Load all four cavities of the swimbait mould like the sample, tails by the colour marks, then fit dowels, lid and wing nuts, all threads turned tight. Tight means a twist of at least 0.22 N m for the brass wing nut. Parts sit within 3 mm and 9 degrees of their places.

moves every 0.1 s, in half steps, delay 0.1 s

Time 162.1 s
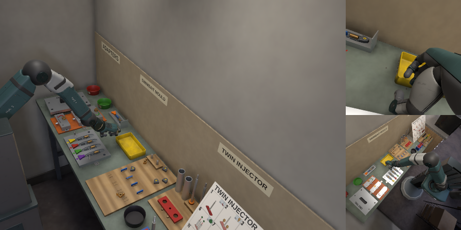C535 R441754547489595530594500535017t517524607i517570607m506544574e385631487

R564500407500522500500
R565500404500522500500
R569500401500522500500
R571500401500524500500
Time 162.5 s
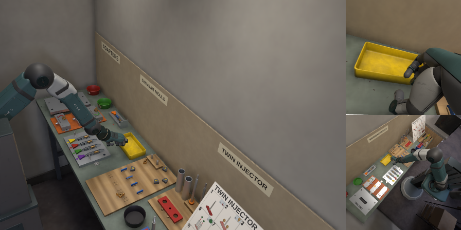C535 R454753528494595531598500519017t517524607i517570607m506544574e390630478

R568500399500524500500
R567500402500522500500
R565500404498520500500
R561500411498520500500
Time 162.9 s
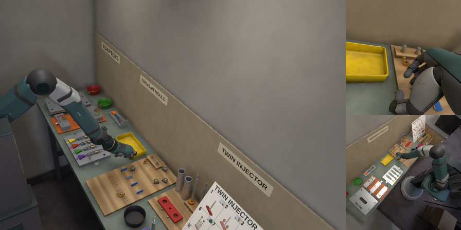C535 R468753508499595532600500502017t517524607i517570607m506544574e396630469

R550500426500516498500
R537498445500512498500
R520500469
R507500486
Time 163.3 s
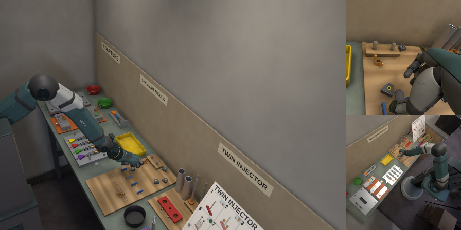C535 R477753495503595532600500492017t517524607i517570607m506544574e400632462

hold
hold
R502520518498496500500
R505540532498492500500
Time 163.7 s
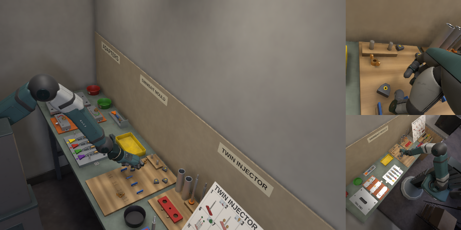C535 R478754494503595531600500492017t517524607i517570607m506544574e400632461

R504550530498492500500
R501544516
R499524504
R500508502
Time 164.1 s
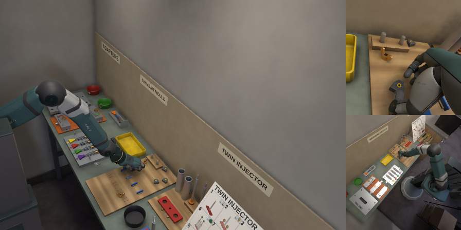C535 R478763499501595530600500496017t517524607i517570607m506544574e405639465

hold
Rt500505499i500495500
hold
Rt501505500i501495500
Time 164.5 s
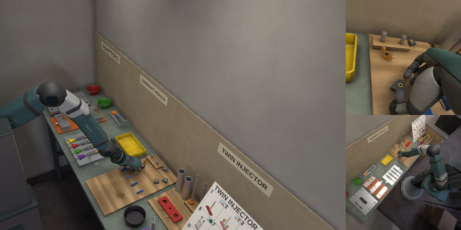C535 R478763499501595530600500496014t517526606i517567608m506544574e405639465

Ri501495500
Ri500495500
Ri500498500
Rt499500499i500499499
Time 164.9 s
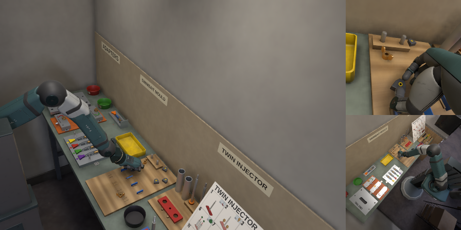C535 R478763499501595530600500496009t518529607i518563608m506544574e405639465

Rt500502498i501497498m500500497
Rt500503498i501495498
Rm500500497
Rt500505498i501493498m500500497
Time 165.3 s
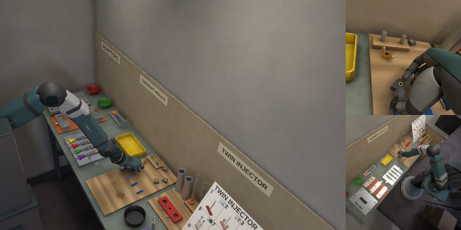C535 R478763499501595530600500496009t518529607i518563608m506544572e405639465

Rm500500497
Rm500500497
Rm500500497
hold
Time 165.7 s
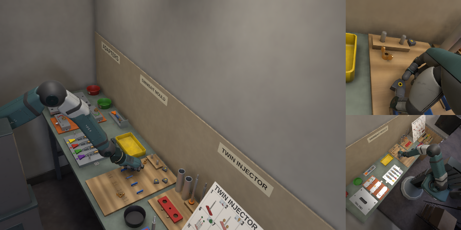C535 R478763499501595530600500496009t518529607i518563608m506544568e405639465

R500496500m500500497
R500488500
R493476506500498500500i501494497m500500497
R479466517500494500500
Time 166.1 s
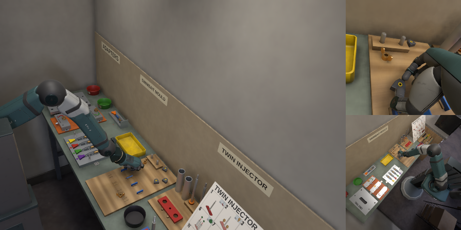C535 R478761500501595530600500497009t518529607i518563609m506544564e404638465

R460468535498488498500
R436482553498482498500
R419496569498478500500
R410500577498476500500
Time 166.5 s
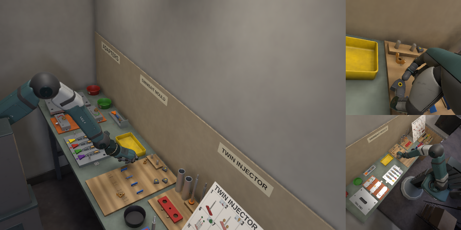C535 R468757508499596529600499506009t518529607i518563609m506544563e399633468

R408500579498474500500
R407500579498472498500
R407500581498472498500
R405498582498472500500
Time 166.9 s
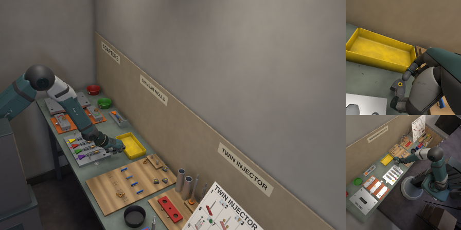C535 R449757523495596526597498525009t518529607i518563609m506544563e392630476

R405498582498472500500
R405500580498472498500
R412502574498472498500
R422504566498476500500
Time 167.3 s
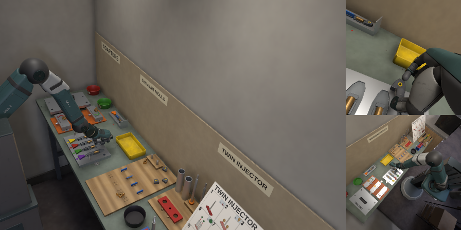C535 R430757539491597523590498544009t518529607i518563609m506544563e384628484

R441512549498482500500
R465522530500490500500
R483522516
R493512506
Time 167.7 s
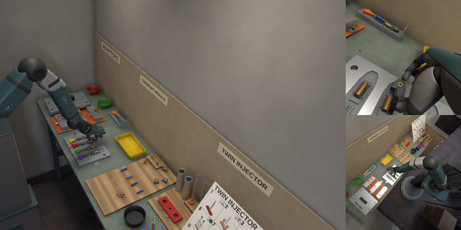C535 R420761548489597520584499554009t518529607i518563609m506544563e380631491

hold
hold
hold
R498500502
R497500503500498500500
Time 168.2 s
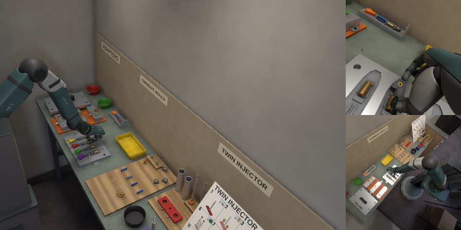C535 R419761548488597521584499554009t518529607i518563609m506544563e380631491

R498502502
R500504500
R500504500
R500504500
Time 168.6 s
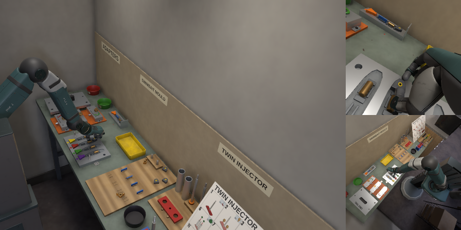C535 R419762549488597520584499555009t518529607i518563609m506544563e380631492

R500504500
R502504498
hold
hold
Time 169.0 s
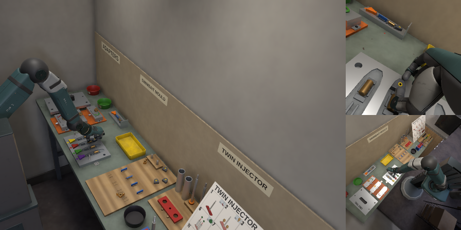C535 R419763548489597520584498555009t518529607i518563609m506544563e380632492

hold
hold
R500500500500500500500
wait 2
Rt500504498i501495497m500501500
Rt500501499i500498499
Rt500499500i500501500m500499500
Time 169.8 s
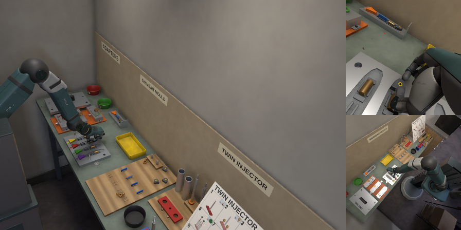C535 R419763548489597520584499554009t518529607i518563608m506544563e380632492

Rt500496500i500503500m500499500
Rt500495501i500505500
Rt500496500
Rt499498500
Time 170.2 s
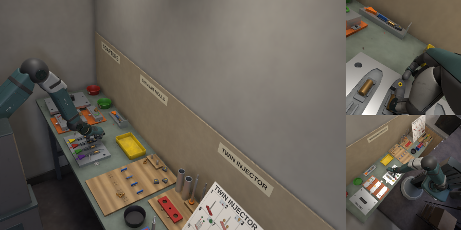C535 R419763548489597520584499554013t518526607i518566608m506544563e380632492

hold
R500500500t499499500
R500490500
R503482495t499492501i499507500m500500503
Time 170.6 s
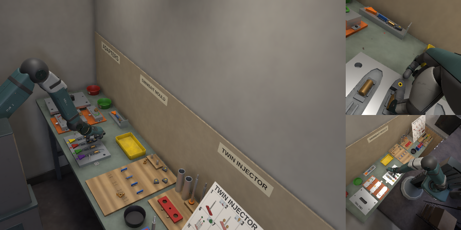C535 R419762548488597520584499555016t517524607i518568608m506544563e380631492

R522476477497500497500t499494500m500500506
R543478454492500493500i499506499m500500507
R567482430487500488500t500500499i499502499m500500506
R582488413485500487500m500500505
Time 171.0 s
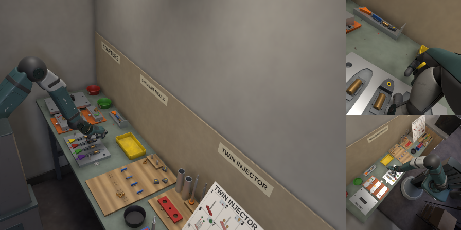C535 R425758542492598517584498554026t516518607i517575608m506544569e382628486

R591488407483500485500
R594488404481498488500m500500502
R595490400479498488500
R593490400479498488500
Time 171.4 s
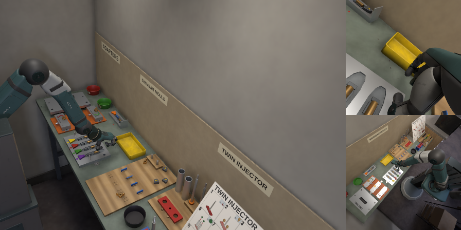C535 R444756522501600504583497555025t516519606i516575608m506543574e388626476

R592490403481498490500
R589490407481498490500
R573492421484498493500
R553494442487498495500
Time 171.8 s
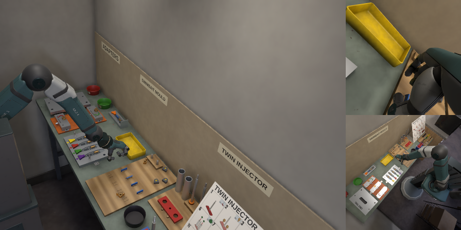C535 R461754505508599492582498557025t516519606i516575608m506543574e393627469

R530496467
hold
hold
R500500498
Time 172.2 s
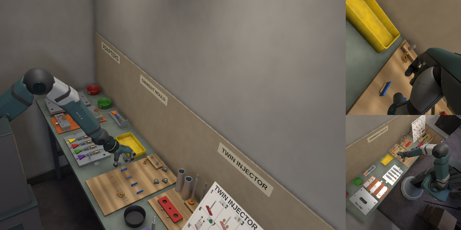C535 R468753497510599486582500558025t516519606i516575608m506543574e395628465

hold
hold
R500522502498498500500
R498544502498496498500
R498550502
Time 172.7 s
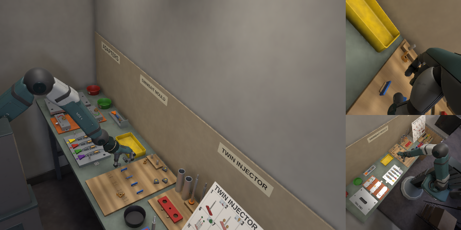C535 R468754496510598486581500558025t516519606i516575608m506543574e396629465

R498542500
R500524500
hold
hold
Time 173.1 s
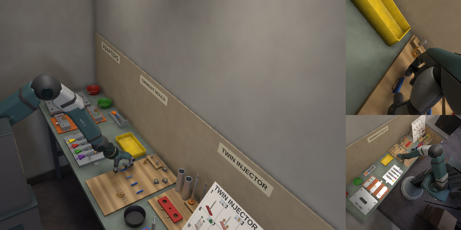C535 R468763497511598485581500559025t516519606i516575608m506543574e400634467

Rt501505500i501495500
hold
Ri500495500
Rt500501500i500495500
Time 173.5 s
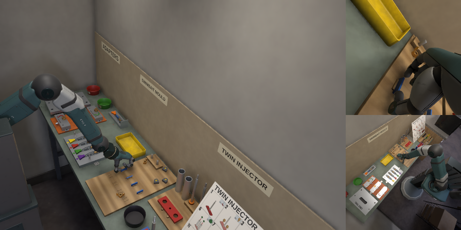C535 R468763497511598485581500559019t517523606i517571608m506543574e400634467

Ri501495500
Rt500501500i500498500
Rt500501499i500499499
Rt500503499i500498499m500500497
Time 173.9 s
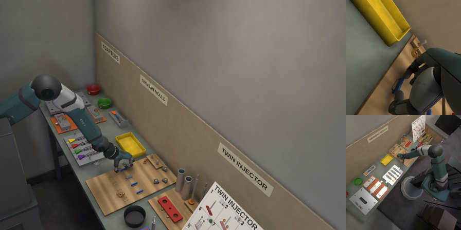C535 R468763497511598485581500559017t517523607i517567608m506543574e400634467

Rt500502499
Rt500504499i500496499m500500497
Rt500503499i501496499m500500497
Rm500500497
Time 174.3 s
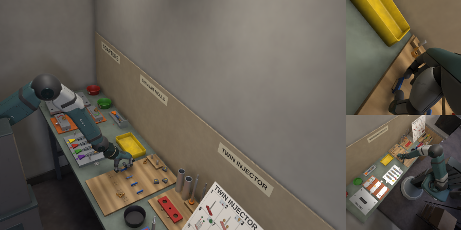C535 R468763497511598485581500559016t517524607i517568608m506543570e400634467

Rm500500497
hold
R500496500m500500497
R500492500
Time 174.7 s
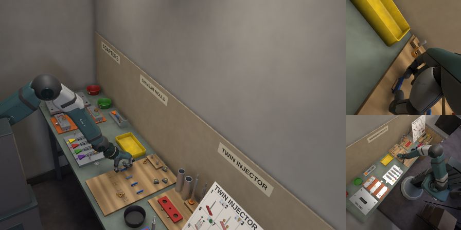C535 R468763497511598485581500559016t517524607i517568608m506544567e400634467

R500484500
R496478499
R473470489
R446462479
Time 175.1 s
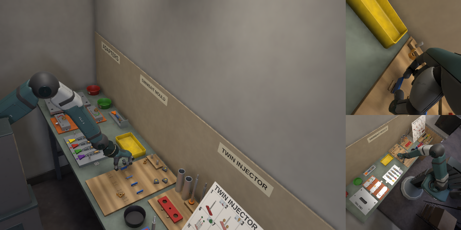C535 R467759497511598485581500559016t517524607i518568608m507544565e399632467

R417456467502500500500
R399458460502502500500
R410468462
R433478471
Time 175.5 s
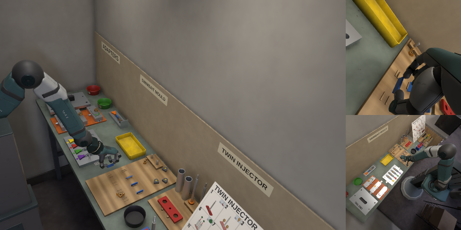C535 R449750490512598487581498559016t517524607i518568608m507544565e388620463

R462488486
R487496495
hold
hold
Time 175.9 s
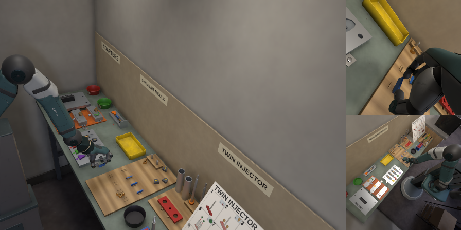C535 R442748487511598487581499559016t517524607i518568608m507544565e383616460

B501500500
B509500499
B524500498
B540500497
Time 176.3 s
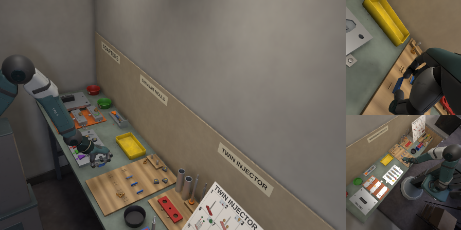C535 R441748488511598487581499558016t517524607i518568608m507544565e382616461

B550500496
B552500495
B546500495
B534500496
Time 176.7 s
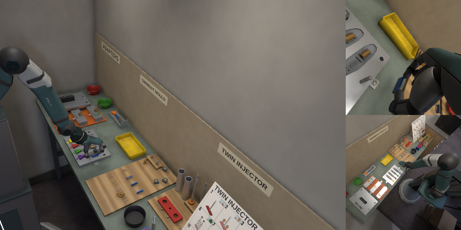C535 R430748504511598486582499558016t517524607i518568608m507544565e371616476

B519500498
hold
hold
hold
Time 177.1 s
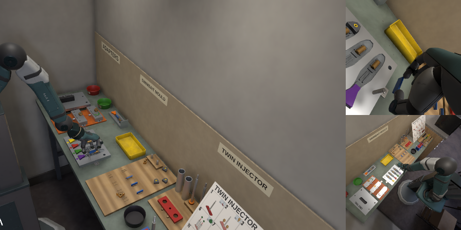C535 R426748509511598486582499557016t517524607i518568608m507544565e366616484

hold
hold
hold
R485508526502496502500
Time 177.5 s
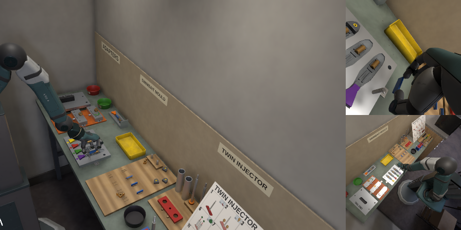C535 R426748509511598486582499557016t517524607i518568608m507544565e366616483

R470518549504492501500
R464536551507494503500
R469548537509502504500
R483548518507506505500
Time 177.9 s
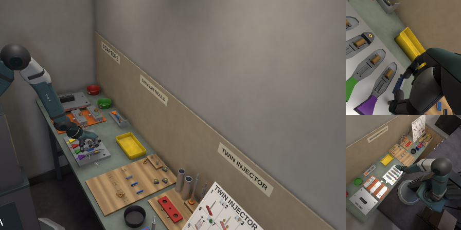C535 R421754517510599490580498560016t517524607i518568608m507544565e367618488

R494542501505506503500
R499526496
Rt501503499m500501499
hold
